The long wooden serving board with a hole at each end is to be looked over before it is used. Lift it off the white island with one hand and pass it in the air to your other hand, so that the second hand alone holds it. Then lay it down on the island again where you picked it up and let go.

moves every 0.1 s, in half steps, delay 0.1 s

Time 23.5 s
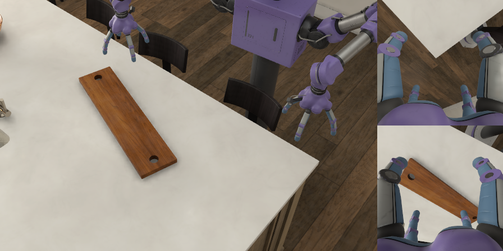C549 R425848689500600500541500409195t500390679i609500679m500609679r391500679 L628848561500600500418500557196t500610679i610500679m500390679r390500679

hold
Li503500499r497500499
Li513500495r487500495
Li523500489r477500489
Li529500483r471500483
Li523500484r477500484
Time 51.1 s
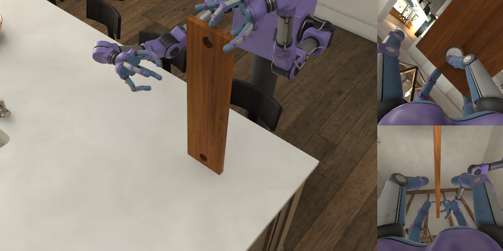C549 R464809591582500443540429558084t500448679i551500679m500551679r449500679 L521714546407522471521598507024t500534683i615500677m499490672r385500677

hold
hold
hold
L504490505497500503500
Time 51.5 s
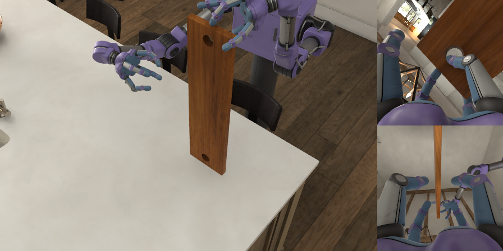C549 R464809591582500443540429558084t500448679i551500679m500551679r449500679 L521714546407522471521598507024t500534683i615500677m500490672r385500677

R506498498
R518498491500502500500 L503490503
R538496476500504500500 L503490503501500502500
R558494461500506500500
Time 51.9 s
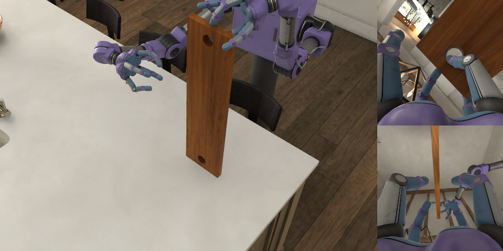C549 R467809589582500442541429557084t500448679i551500679m500551679r449500679 L521714546407521471520598506024t500534683i615500677m500490671r385500677

R572492449500506500500
R579494444500506500500
R581494445499508498500
R581494445501508497500
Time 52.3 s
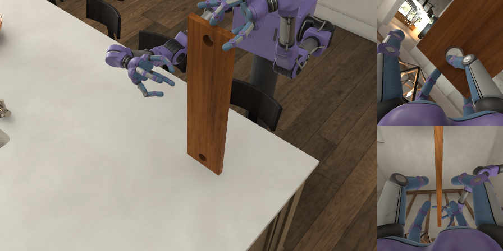C549 R482807577579500439543429555084t500448679i551500679m500551679r449500679 L521714546407521471520598507024t500534683i615500677m499490671r385500677

R577494446502508499500
R573494446
R566496449500504500500
R561498453
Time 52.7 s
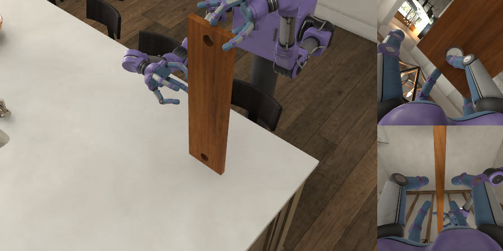C549 R498806565576500435545428553084t500448679i551500679m500552679r449500679 L521714546407521471520598507024t500534683i615500677m500490671r385500677

R557500455
R555498456 L503490503499500503500
R553498456t500505500i495500500m500495500r505500500
R549500460
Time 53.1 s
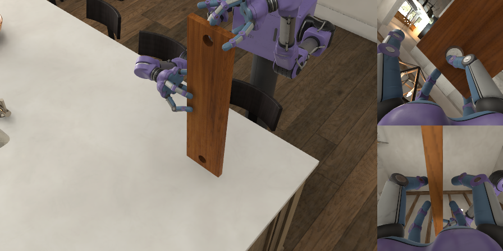C549 R510806555576500435545428553084t500448679i551500679m500551679r449500679 L521714546407521471520598507024t500534683i615500677m500490671r385500677

R541498468t500505500i495500500m500495500r505500500
R533498476t500505500i495500500m500495500r505500500
R524498484t500505500i495500500m500495500r505500500
R513498490t500505500i495500500m500495500r505500500
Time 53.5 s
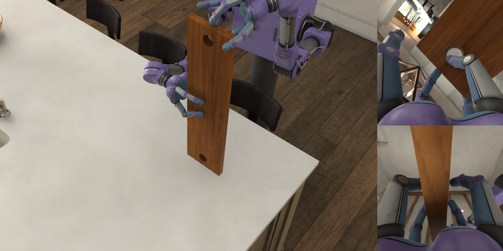C549 R518806548576500435545428553070t500455679i545500679m500545679r455500679 L521714546407521471520598507024t500534683i615500677m500490671r385500677

R507498495t500505500i495500500m500495500r505500500
Rt500505500i495500500m500495500r505500500
Rt500505500i495500500m500495500r505500500
Rt500505500i495500500m500495500r505500500
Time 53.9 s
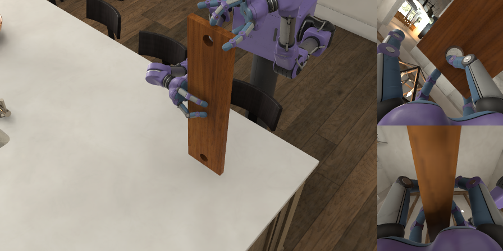C549 R520806546576500435545428553058t500461679i539500679m500539679r461500679 L521714546407521471520598507024t500534683i615500677m500490671r385500677

Rt500500499i495500500m500495500r505500500
Rt500498500i495500500m500495500r505500500
Ri495500500m500495500r505500500 L502492504
Ri495500500m500495500r505500500
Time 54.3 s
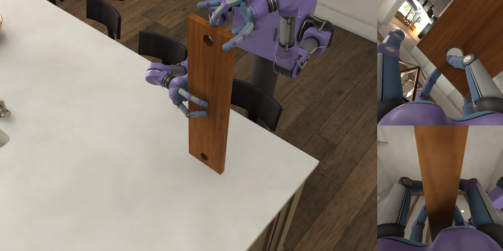C549 R519806547576500435546428552052t500462679i533500679m500534679r466500679 L521714546407521471520598507024t500534683i615500677m500490671r385500677

R506496508504498498500i495500500m500495500r500500499 L500488500501498502500
R515492522508498494500i499500500m500498500 L495484493506494500500
R523490534513496490500t500509497i489500495m500489495r514501494 L489484489509490496500
R526490543519496488500t500517492i479500488m500479488r528502487 L488486486511486495500
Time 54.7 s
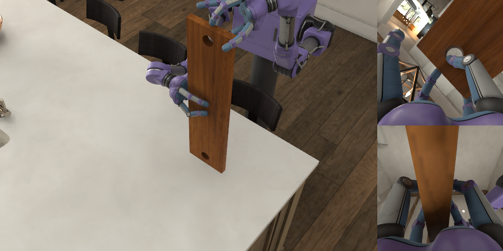C549 R521806549576501435543424549048t500461679i529500679m500529679r465498679 L520713544408524469521597511024t500534683i615500677m500490671r385500677

R528490547522494485500t500523489i471500482m500472482r535502481 L486492482515484494500
R530490551522494485500t500519491i475498485m497475485r531504483 L485496480515484494500
R531492554524494484500i479494488m494478488r527508486 L484504476515482494500
R534496555527492482500i480491489m491480489r525510486 L482516473516480491500
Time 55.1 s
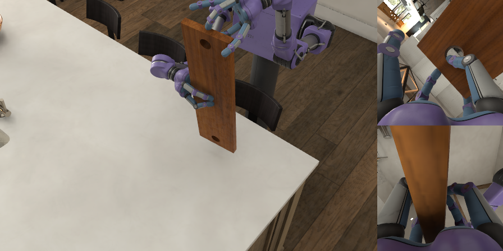C549 R527804559578503438533413537033t500468677i521506674m505521674r474494676 L516714539414533462526594524025t500534683i615500677m499490672r385500677

R534500555528492480500i481490489r525511486 L481528471517480489500
R534504557528492480500t500517491i481489488m490480488 L483540468515478489500
R534506557528492480500i481488488r525512485 L486552467514478488500
R534510555530490479500i481487489m489481489r526513485 L484564466515478485500
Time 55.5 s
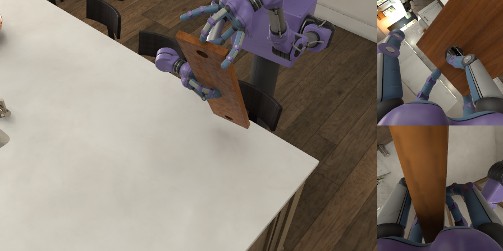C549 R534805571581504442518404519034t500468677i521505674m505521674r474494677 L513723533424547456529586541025t500534683i615500677m499489672r385500677

R533512554532490478500 L486574465515478485500
R532512552530492479500i481486489m488481489r526515485 L488582466513478484500
R531514550530492479500 L491590467512478482500
R528514547530492479500i481484489m487481489r526516484 L490594470512480482500
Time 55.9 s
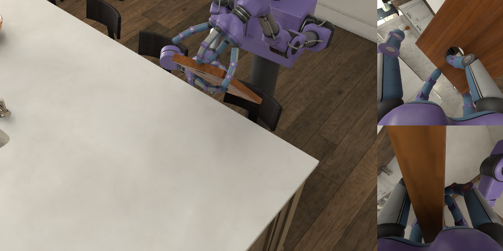C549 R541810582585504447501400495034t500467677i521505674m505521674r474494677 L510744526439564452533575557026t500534683i615500677m499489673r385500677

R525512546528492480500 L492598471512482482500
R524510542527492480500t501518491i482483489m485481489r527517484 L497598473509482481500
R522508538525492483500 L500592478509484481500
R522506537524492484500i479496487m495480487r527506484 L501588482508486484500
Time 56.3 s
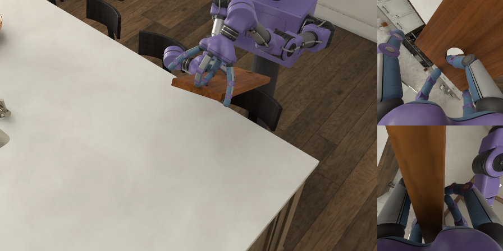C549 R544814589587502451490403478034t500467677i521504675m505521675r474494677 L509762522453574452535565567024t500534683i615500677m500491671r385500677

R520502533520492485500 L505582485507488484500
R519500529518494486500 L505574487507490484500
R514494524514496488500 L504552490504492490500
L504526494
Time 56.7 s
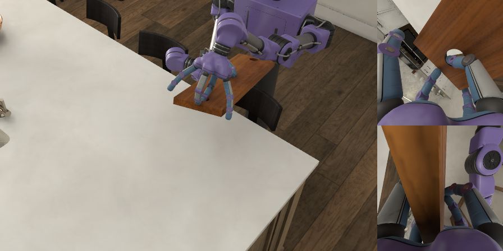C549 R547817594589501454482409464033t500467677i520506674m506520674r474493677 L510779520466582455537556574024t500533682i615500677m500490672r385500677

hold
L500504494
hold
hold
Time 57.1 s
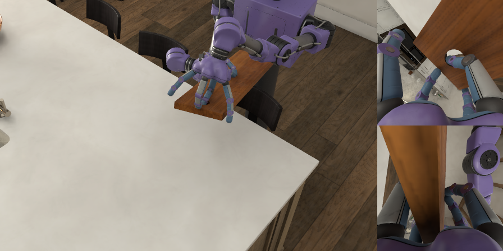C549 R548817594589501454482409463033t500467677i520506674m506520674r474493677 L510780520466582455536556575024t500533682i615500677m500490672r385500677

L501516491498500496500t500483493m500508495
Lt500499500m500501500
Lt500502500m500498500
L500504496t500503499m500495500
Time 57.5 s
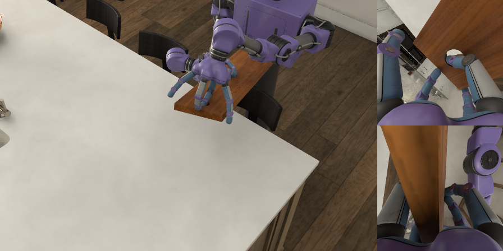C549 R548817595589501454482409463033t500466677i519506673m506518673r474491677 L510781519467583455537556574028t500538684i615500677m500491672r385500677

Lt500504497i509500496m500484503r491500496
Lt500499495i519500490m500482505r484500492
Lt500495494i523500486m500483505r479500488
Lt500492495i519500487m500489504r481500487
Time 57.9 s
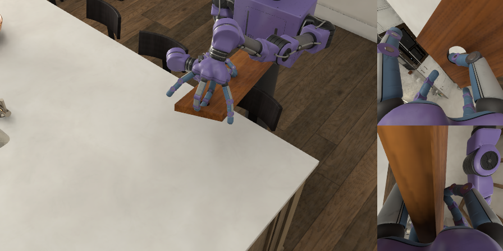C549 R548817595589501455482409463033t500465678i518506673m506517673r474490676 L510781519467583454537556574048t500542681i628500671m500475675r373500671

Lt500492496i512500490m500493503r486500490
Lt500492497i507500494r491500493
L503500501t500492498i504500496r495500496
L503498501t500492498m500499500r498500498
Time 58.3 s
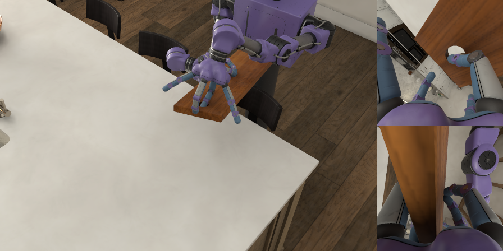C549 R548816595589500455481409463033t500465678i518506673m506517672r474490676 L510782519467583454537556574053t500539678i643500659m500467679r356500659

L502496504t500492498i502500499m500499500
L502492506t500491498
L505488507
L506486508
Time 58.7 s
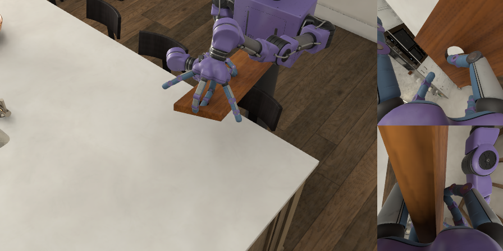C549 R548816595589500455481409463033t500465678i518506673m506517672r474490676 L510780520467583454537556574052t500537679i646500657m500466679r355500658

R499492503 L507482512t500492497
R493492503 L509476516t500492498
R481494501504502498500 L513472516
R467494498506506498500 L519472509498500501500t500497499
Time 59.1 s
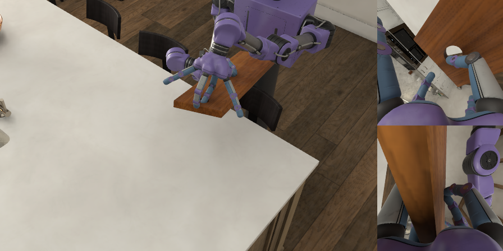C549 R546817595589501455482409463033t500464678i518505673m507517672r475489676 L512775523467582454537556574044t500529677i646500658m500466679r354500658

R451498496506508498500 L531472496493500505500t500504501
R438492495506510498500i483495489m494485491 L548474476489500509500t500506502
R424494494504512500500 L561478464485500511500
R413500493504512500500 L565478458483500511500
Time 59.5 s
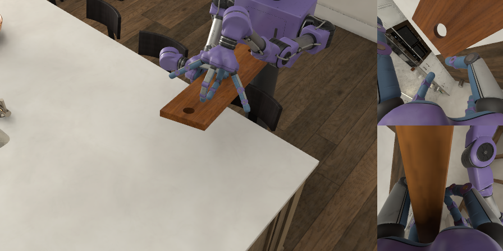C549 R535818594586502450479410461031t500465678i517505673m505515672r475486676 L520769520463578449534563570048t500533678i646500658m500466679r354500658

R404506492506514500500 L565474458483500511500
R399506492506516500500 L566474455483500511500
R399506492504516500500 L560478462485500511500
R398506490506516500500 L544482471488500507500
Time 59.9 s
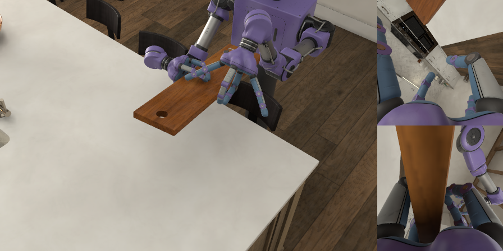C549 R514821592581505441476412459030t500465678i517505673m505515672r475486675 L533764510456567440528574561049t500534679i646500658m500466679r354500658

R398506490506516500500 L527490482492500506500
R399504492506516500500 L513494495
R403508497506518500500
R408512501504520500500
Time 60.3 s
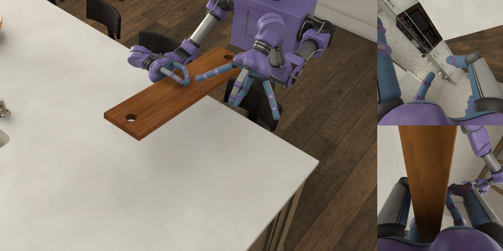C549 R491825589574508433471414458030t500465678i517505673m505515672r475486676 L538762507454562436526578557049t500534679i646500658m500466679r354500658

R414516507504522500500
R422520515504524500500
R428528525504526500500
R436532533504528500500
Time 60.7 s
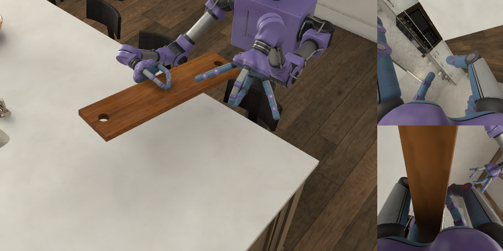C549 R473831591562511423466415461030t500465678i517505673m505515672r475486676 L538762507454562436526578557049t500534679i646500658m500466679r354500658

R442538539504532498500
R449540545502534499500
R451542548502534499500
R452542550504532498500
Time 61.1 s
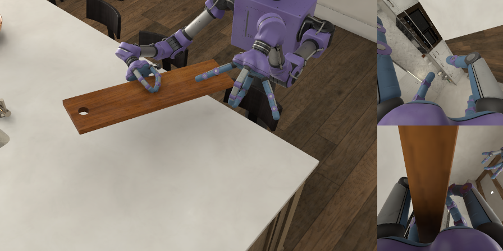C549 R459841599543513411458416467030t500465678i517505673m505515672r475486676 L538762507454562436526578557049t500534679i646500658m500466679r354500658

R451542548504532498500
R451542548502534499500
R452542546502534499500
R452544546502534499500
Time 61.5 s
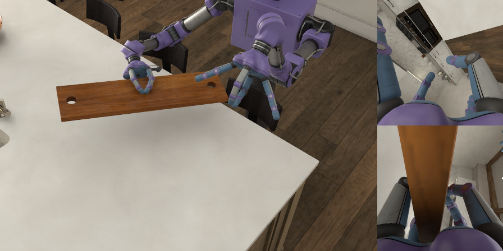C549 R448853609520515403451416477030t500465678i517505673m505515672r475486676 L538762507454562436526578557049t500534679i646500658m500466679r354500658

R450542547502532499500
R451542548502532499500
R450542547504534498500
R451542544503534497500
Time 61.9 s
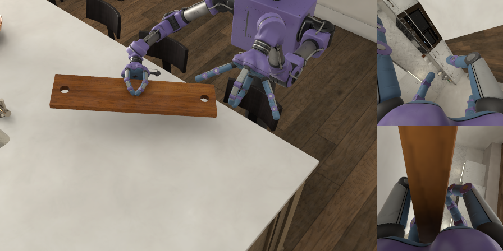C549 R436865618496517402447416488030t500465678i517505673m505515672r475486676 L538762507454562436526578557049t500534679i646500658m500466679r354500658

R455536542501530497500
R461530538502526499500
R467524531502522499500
R475516523500518500500
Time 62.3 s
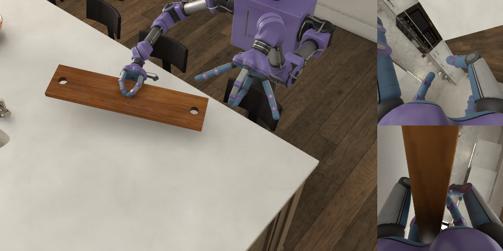C549 R426875627475519405445417498030t500465678i517505673m505515672r475486675 L538762507454562436526578557049t500534679i646500658m500466679r354500658

R481510517500512500500
R487502512500508500500
R492496508
R499492503499502498500
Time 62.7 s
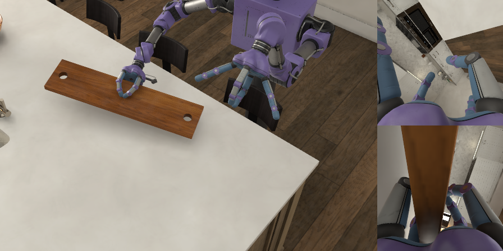C549 R422879630467519408445416502030t500465678i517505673m505515672r475486675 L538762507454562436526578558049t500534679i646500658m500466679r354500658

hold
hold
hold
hold
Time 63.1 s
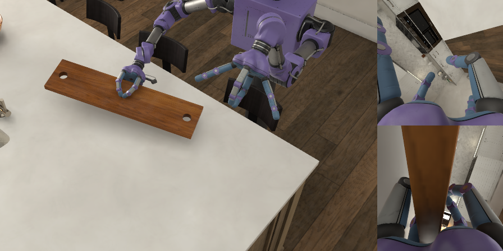C549 R422879630467519408445417502030t500465678i517505673m505515672r475486675 L538762507454562436526578558049t500534679i646500658m500466679r354500658

hold
L504500500
hold
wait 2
R500496500500500496500
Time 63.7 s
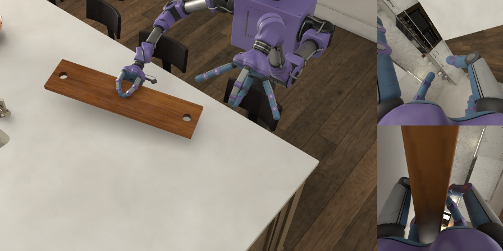C549 R422879630467519408445417502030t500465678i517505673m505515672r475486675 L538762507454562436526578558049t500534679i646500658m500466679r354500658

R499502498503500492500
R497510497509502485500
R494514496512502482500
R493518494513502479500
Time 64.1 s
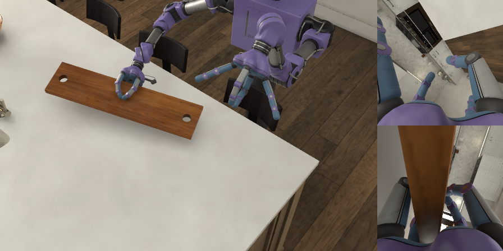C549 R421883630468528409438422498030t500465678i517505673m505515672r475486676 L538762507454562436526578558049t500534679i646500658m500466679r354500658

R495522493515502479500
R495530493518502482500
R498534494520502485500
R500536494518502491500
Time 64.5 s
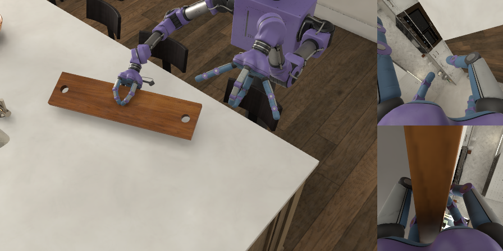C549 R420892628471544415428432489030t500465678i517505673m504515672r475486676 L538762507454562436526578558049t500534679i646500658m500466679r354500658

R500532496512500493500
R501526497507500497500
R501526497t500515493i488496492m497489493r520506489
R502516499t500505498i496499498m499496498r507504497
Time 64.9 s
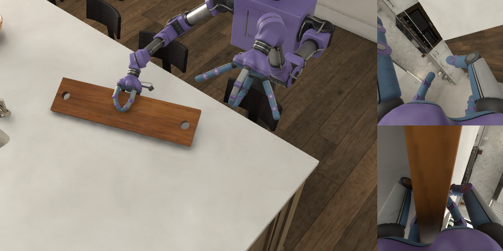C549 R419901627472549417426434486031t500465678i517505673m505515672r475486676 L538762507454562436526578558049t500534679i646500658m500466679r354500658

R502504506t500499500i501500500m499501500r499500500
R504502516506500498500t500497499i503500500m499503500r496500500
R507500523509500496500t500496499i505500500m499505500r495501500
R505500517512500497500t500483500i528497503m497528504r477505501
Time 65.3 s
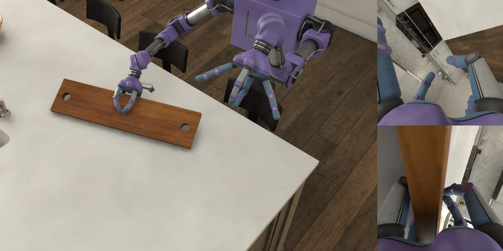C549 R420902629472549417426435487038t500461678i520505673m505518672r470484676 L539762507454562436526578557049t500534679i646500658m500466679r354500658

R501502508514500498500t500471501i541496505m496539506r463513502
R500502504514500498500m497537505r461515500
R500502504512500497500t500491500i520497502m498522502r470514499
R500506506514500497500m499510501r482511498
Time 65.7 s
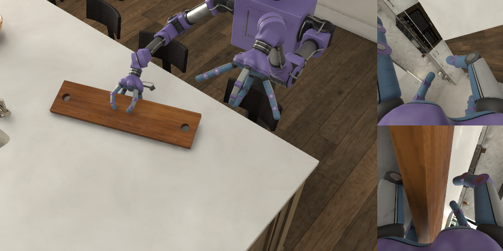C549 R421902630472553420423437485101t500438678i560501678m501559678r430498676 L539762507454562436526578557049t500534679i646500658m500466679r354500658

R500508506514500497500r489511500
R499508507514500497500t500501500i494500499m499494499r503502502
R499508507511500495500t500506500i486500498m499485498r519496502
R500508511513500495500t500511498i479500495m500478495r526494499
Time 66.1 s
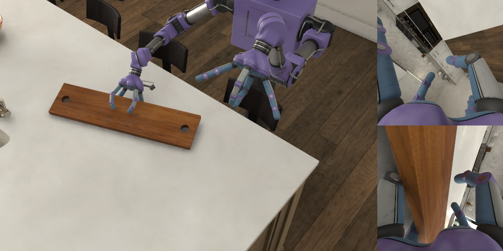C549 R421902631473557423422440483094t500441678i555500678m500555678r430503677 L539762507454562436526578558049t500534679i646500658m500466679r354500658

R503506514513502495500t500508498i487500497m500486497r520494499
R507502512513502495500t500502500i499500500m500499500r506498501
R508500514513502495500t500496501i508500503m500508502r494502502
R506498515513502495500t500494501i510500503m500510503r490502502
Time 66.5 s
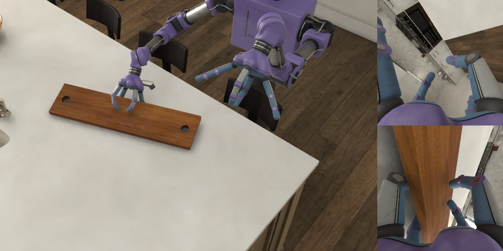C549 R422904634473562426420443481079t500446677i546500676m500545676r445497677 L539762507454562436526578558049t500534679i646500658m500466679r354500658

R505500517512502493500t500494501i509500502m500509502r490501501
R505500517511502491500t500493501i507500501m500507501
R506500519511502491500i505500501m500505501r494501501
R507500521511500491500t500493501i506500501m500506501r492500501 L503500501
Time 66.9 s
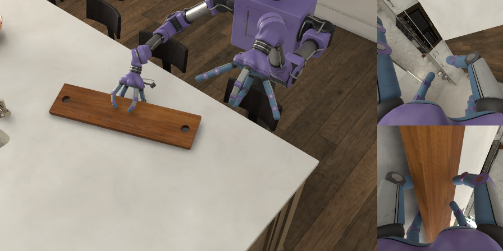C549 R423903637474567430418446479093t500442678i556500678m500555678r437500678 L538762507454562436526578558049t500534679i646500658m500466679r354500658

R507500521511500491500
R506500519512500493500
R507500517514500492500i501500500
R507500517514500492500 L500500500
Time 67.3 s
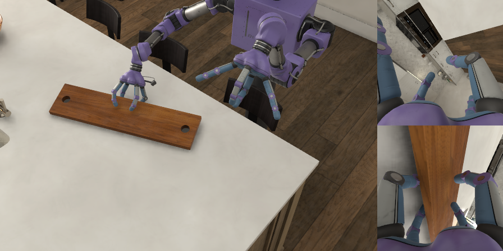C549 R424903640475572435417450476099t500440678i559500679m500558679r435501678 L539762507454562436526578557049t500534679i646500658m500466679r354500658

R504500516512500493500
R505500517510500494500r498499501
R505500517510500494500t500499501i498500500m500498500r500499501
R506500515510500494500t500501500i496500499m500496499r502499500
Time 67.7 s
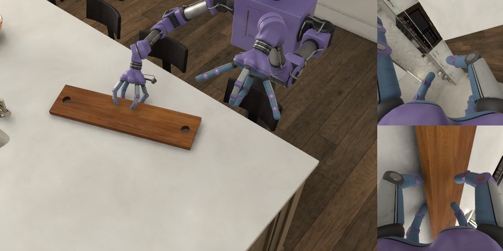C549 R426904644478577441415455472101t500437679i559500679m500558679r434501679 L539762507454562436526578557049t500534679i646500658m500466679r354500658

R506502515510500494500t500504500i493500499m500493499r505499500
R503502514509500496500t500503500i501500500m500502500r502499500
R503502514507500497500t500499500i506500501m500507501r503500500
R506502515506500498500t500498500
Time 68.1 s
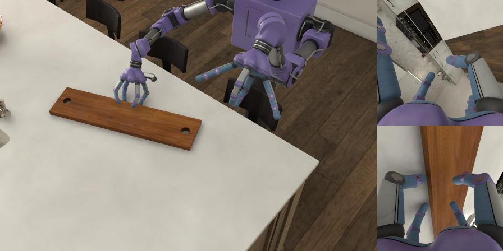C549 R427904647480581445414458470097t500440679i558500679m500557679r437500679 L539762507454562436526578557049t500534679i646500658m500466679r354500658

R506502515506500498500
R504500516506500498500
R503500514506500498500
R504502509
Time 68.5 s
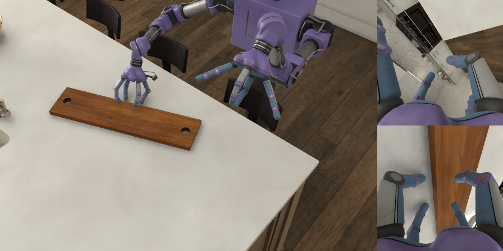C549 R428904650481583448414461468103t500439679i562500679m500561679r438500679 L539762507454562436526578557049t500534679i646500658m500466679r354500658

R502502504502500499500
R500500500
hold
R500498500
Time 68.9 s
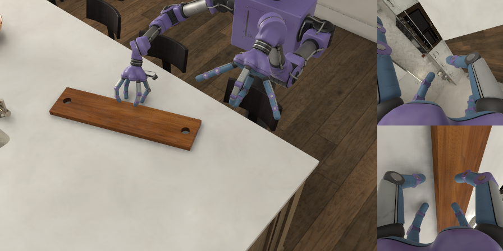C549 R428904651481584449413461468103t500439679i562500679m500562679r438500679 L539762507454562436526578557049t500534679i646500658m500466679r354500658

R501488502498500501500
R502476504
R503462507496500502500
R502450506492500501500
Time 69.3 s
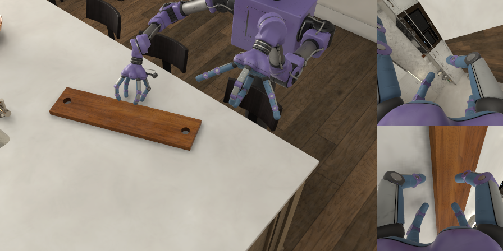C549 R428899651481583447414460469103t500439679i562500679m500562679r438500679 L539762507454562436526578558049t500534679i646500658m500466679r354500658

R500442489490500502500
R497438471490498502500
R492434449489498505500
R490434439489500505500
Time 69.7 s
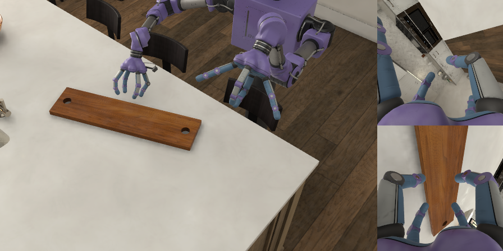C549 R427886646479578441415456471103t500439679i562500679m500562679r438500679 L539762507454562436526578558049t500534679i646500658m500466679r354500658

R492444445491500504500
R492460460493500503500
R496480480494502502500
R499494492
